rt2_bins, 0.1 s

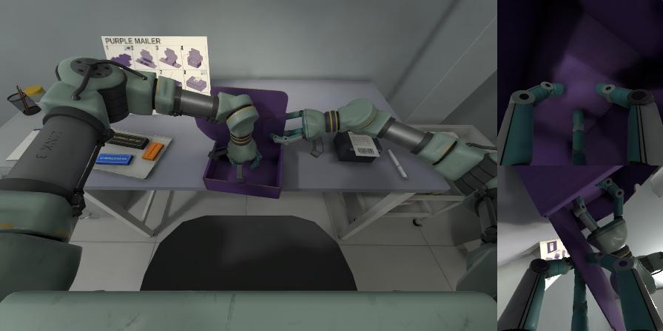R 528 -79 894, 13 93 -34, -46 36 81, 3, tips 0 -9 143, 15 8 143, -2 1 144. L 475 20 766, 0 0 -100, 61 79 0, 52, tips 0 34 145, 29 -19 145, -28 -20 145. Base. Head 0 53. Camera 97 -2 1291, 60 0 -80, 0 -100 0

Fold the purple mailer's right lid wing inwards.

0 128 128 128 128 128 128 239 128 125 129 131 130 130 125 130 130 128 128 128 128 128 128 147 128 128 128 128 128 128 128 128 128 128 128 128 128 128
